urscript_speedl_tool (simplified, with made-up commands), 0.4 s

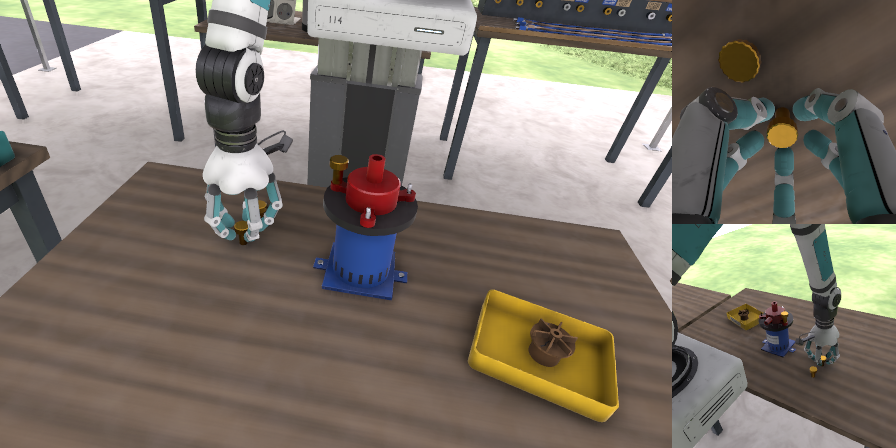R -125 435 556, 0 100 0, -9 0 -100, 37, tips 0 -27 147, 25 -8 147, 15 21 147, -15 21 147, -25 -8 146. Base. Camera 475, 4 60 80, 100 -7 0

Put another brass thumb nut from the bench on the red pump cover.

speedl(in_tool([0.000, 0.000, 0.000, 0.00, 0.00, 0.00]), a=5)
rq_move(220)
set_thumb([0.000, 0.017, 0.000])
set_index([-0.016, 0.006, 0.000])
set_middle([-0.009, -0.013, 0.000])
set_ring([0.010, -0.015, 0.000])
set_little([0.013, 0.003, 0.000])
set_base([0.000, 0.000, 0.000])
